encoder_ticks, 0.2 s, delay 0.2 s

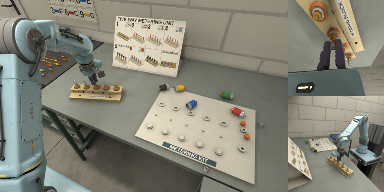R joints -23 37 -2 90 -16 62 -85, 575 210 86, 0 0 -100, -100 0 0, 12. Torso joints 446. Base. Camera 118 -313 599, 63 33 -70, 42 -91 -5
1781,2464,2027,3071,1868,2759,1075,12,446,0,0,2048

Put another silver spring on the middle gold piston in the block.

1782,2470,2028,3077,1872,2745,1080,11,446,0,0,2048
